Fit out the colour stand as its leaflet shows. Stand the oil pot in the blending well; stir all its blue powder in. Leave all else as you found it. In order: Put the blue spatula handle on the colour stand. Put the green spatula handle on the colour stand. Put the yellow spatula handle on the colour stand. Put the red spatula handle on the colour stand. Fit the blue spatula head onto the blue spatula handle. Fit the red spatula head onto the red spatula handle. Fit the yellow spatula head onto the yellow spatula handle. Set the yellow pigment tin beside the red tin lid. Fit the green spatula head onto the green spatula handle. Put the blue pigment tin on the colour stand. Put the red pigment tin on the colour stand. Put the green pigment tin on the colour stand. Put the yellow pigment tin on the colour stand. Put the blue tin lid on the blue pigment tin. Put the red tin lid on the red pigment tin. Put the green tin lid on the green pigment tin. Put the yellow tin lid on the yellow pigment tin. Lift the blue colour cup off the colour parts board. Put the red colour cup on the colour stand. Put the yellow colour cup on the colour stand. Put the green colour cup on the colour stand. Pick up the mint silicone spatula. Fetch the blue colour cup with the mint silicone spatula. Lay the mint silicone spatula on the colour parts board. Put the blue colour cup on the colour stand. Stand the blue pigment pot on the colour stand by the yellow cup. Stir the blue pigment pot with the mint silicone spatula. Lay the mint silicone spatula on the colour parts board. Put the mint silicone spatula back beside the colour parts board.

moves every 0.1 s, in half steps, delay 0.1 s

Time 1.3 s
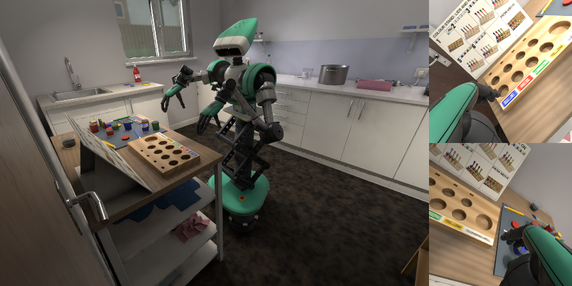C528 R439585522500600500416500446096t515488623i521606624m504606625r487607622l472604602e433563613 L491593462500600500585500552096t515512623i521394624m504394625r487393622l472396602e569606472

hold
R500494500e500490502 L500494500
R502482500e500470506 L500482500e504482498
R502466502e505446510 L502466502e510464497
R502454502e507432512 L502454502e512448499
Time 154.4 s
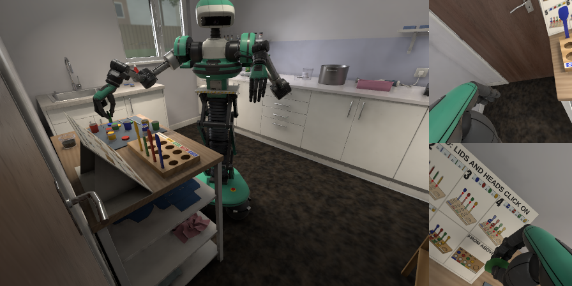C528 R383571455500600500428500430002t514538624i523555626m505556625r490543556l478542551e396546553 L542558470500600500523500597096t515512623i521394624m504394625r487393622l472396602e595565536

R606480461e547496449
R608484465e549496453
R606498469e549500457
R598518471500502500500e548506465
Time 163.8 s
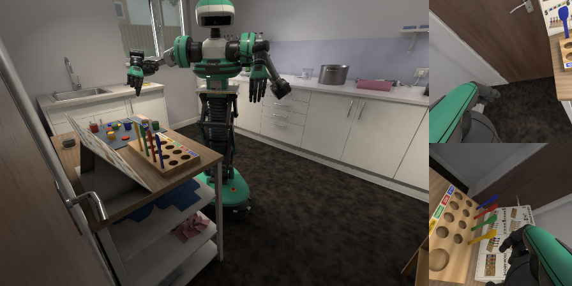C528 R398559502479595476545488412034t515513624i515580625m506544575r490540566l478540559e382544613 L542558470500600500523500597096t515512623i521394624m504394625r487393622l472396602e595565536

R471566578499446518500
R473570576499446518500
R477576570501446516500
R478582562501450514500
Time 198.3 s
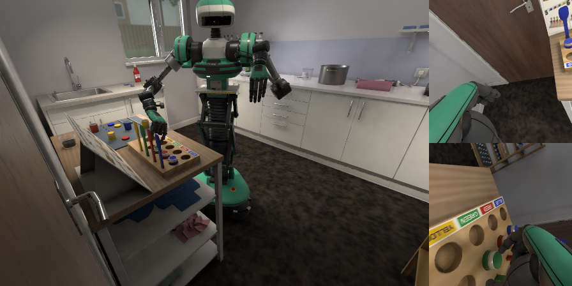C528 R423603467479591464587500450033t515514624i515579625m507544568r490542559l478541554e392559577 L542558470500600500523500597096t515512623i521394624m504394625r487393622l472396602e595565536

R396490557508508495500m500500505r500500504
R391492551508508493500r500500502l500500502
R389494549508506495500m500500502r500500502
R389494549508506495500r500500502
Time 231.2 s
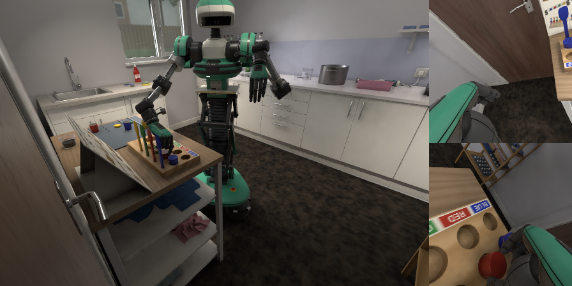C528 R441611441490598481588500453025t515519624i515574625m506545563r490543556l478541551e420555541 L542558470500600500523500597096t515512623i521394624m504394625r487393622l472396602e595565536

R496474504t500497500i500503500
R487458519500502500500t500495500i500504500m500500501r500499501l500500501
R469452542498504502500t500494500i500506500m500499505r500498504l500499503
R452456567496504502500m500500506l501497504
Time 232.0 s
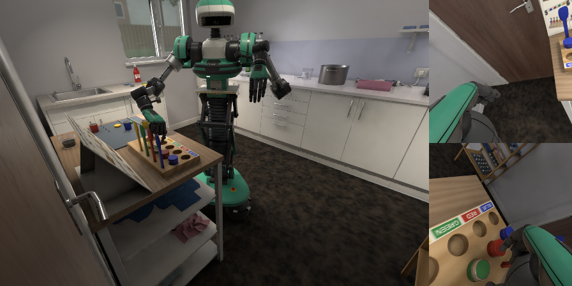C528 R427599459487597478587500450036t515512624i515582625m506544571r490540563l478539556e400561564 L542558470500600500523500597096t515512623i521394624m504394625r487393622l472396602e595565536

R434492595498504502500r500500502
R434496595498504502500r500500502
R432496593498504502500l500500502
R432498593498504502500
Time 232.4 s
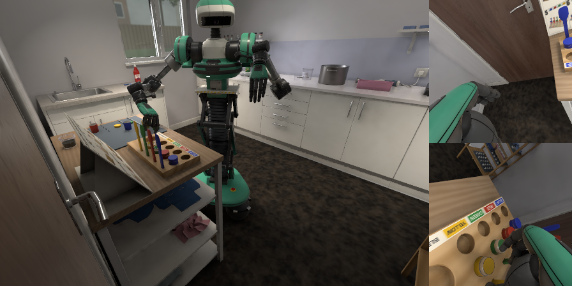C528 R414598478485596476585500448036t515512624i515582625m506544574r490540566l478539558e389558584 L542558470500600500523500597096t515512623i521394624m504394625r487393622l472396602e595565536

R432498595496504502500
R432500595
R434500593498502502500
R436502590498502502500e498466592
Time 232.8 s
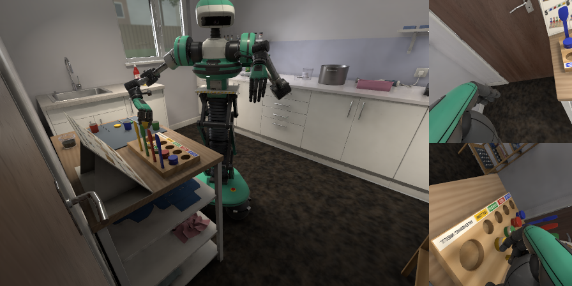C528 R399597497483595474584500445036t515512624i515582625m506544574r490540566l478539560e382547605 L542558470500600500523500597096t515512623i521394624m504394625r487393622l472396602e595565536

R436504590496504502500e522498591
R434506593496504502500e538518588
R430504593498504502500
R430506595498506502500
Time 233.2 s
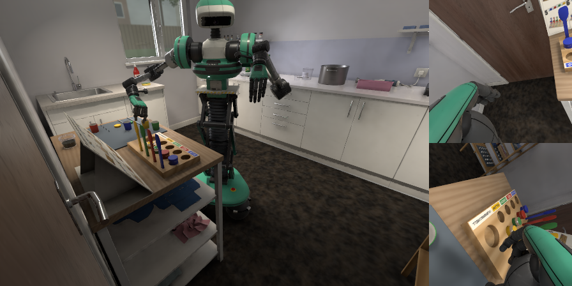C528 R386598515481594471582500443036t515512624i515582625m506544574r490540566l478539560e388549623 L542558470500600500523500597096t515512623i521394624m504394625r487393622l472396602e595565536

R430506595498506504500
R430510595498504504500
R428510593498504504500
R428512593498506502500
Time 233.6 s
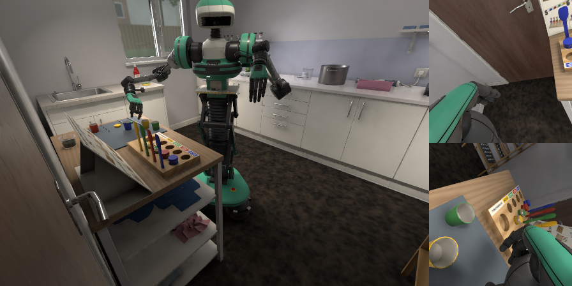C528 R372599534478593470581500441036t515512624i515582625m506544574r490540566l478539560e398552635 L542558470500600500523500597096t515512623i521394624m504394625r487393622l472396602e595565536

R430514595498506502500e534500536
R430520595496504502500e530498530
R432522595496504502500
R436528588498506502500
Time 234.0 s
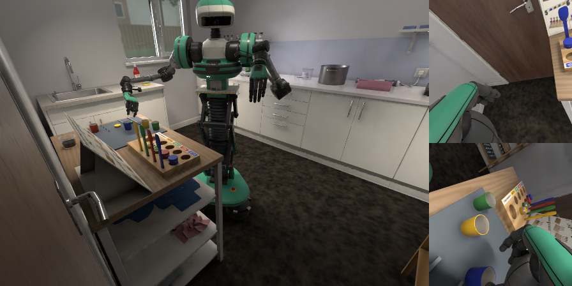C528 R358602552475591468579500438036t515512624i515582625m506544574r490540566l478539560e404552641 L542558470500600500523500597096t515512623i521394624m504394625r487393622l472396602e595565536

R439534582498506502500
R452538565498504502500
R469536542
R485528521500502502500
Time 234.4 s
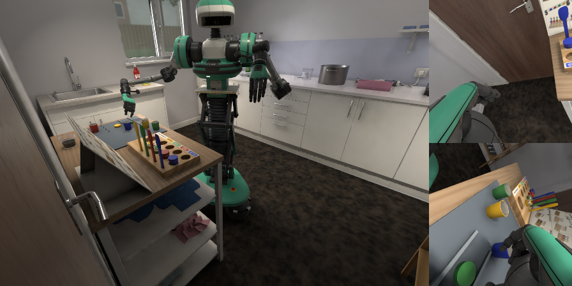C528 R347609567473590467577499436036t515512624i515582625m506544574r490540566l478539560e406554641 L542558470500600500523500597096t515512623i521394624m504394625r487393622l472396602e595565536

R493518509
R496510504
R498504502
R500502502
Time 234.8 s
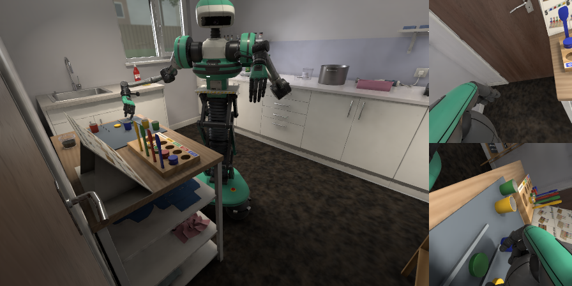C528 R345612569472590467577500436036t515512624i515582625m506544574r490540566l478539560e406555641 L542558470500600500523500597096t515512623i521394624m504394625r487393622l472396602e595565536

hold
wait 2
R500512500
R500526498498498502500
R500534498
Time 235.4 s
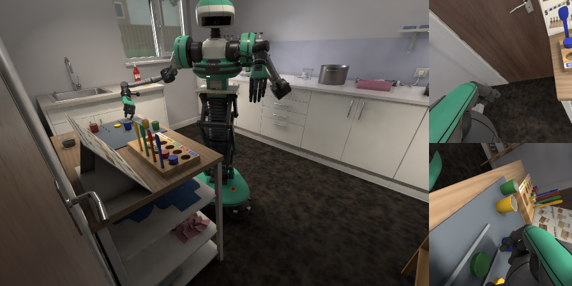C528 R345614569472590467576500436036t515512624i515582625m506544574r490540566l478539560e406556640 L542558470500600500523500597096t515512623i521394624m504394625r487393622l472396602e595565536

R500534498
R500528500
R500522500t500503500i500497500
R500514502t500509500i500492500
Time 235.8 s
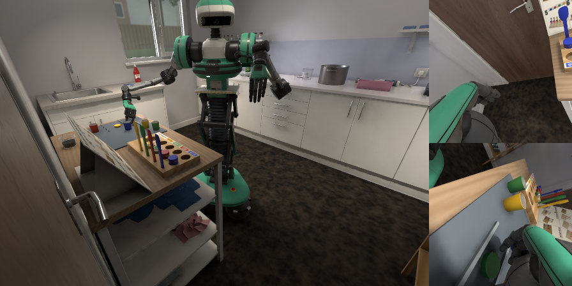C528 R345620569472590466577500436036t515512624i515582625m506544574r490540566l478539560e407558638 L542558470500600500523500597096t515512623i521394624m504394625r487393622l472396602e595565536

R500508500t500512500i500488500
R500504500t500511500i500488500
Rt500499500i501497500
Rt501505499i502491498m500500499r500500499l501500499
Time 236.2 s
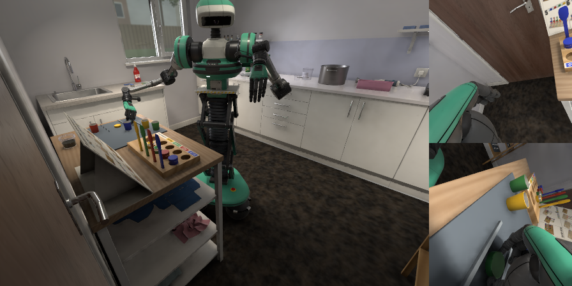C528 R346622569472590466577500436024t514521624i514575626m506543574r490540566l478539560e407558638 L542558470500600500523500597096t515512623i521394624m504394625r487393622l472396602e595565536

Rt502513497i503484496m500500497r500500497l501500497
Rt502519496i503479495
Ri503482496m500500497r500500497
Rt502519496i503480496m500500497r500500497l501501497
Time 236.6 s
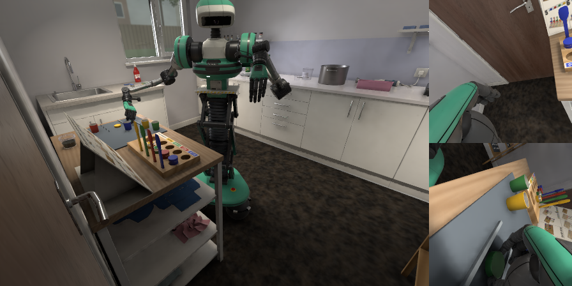C528 R345622569472590466577500436022t515521624i515573625m506544571r490540563l479539557e407558638 L542558470500600500523500597096t515512623i521394624m504394625r487393622l472396602e595565536

Rt502519496m500500497
Rm500500497r500500497
R500492500m500500497r500500497l500500498e496490506
R502470498
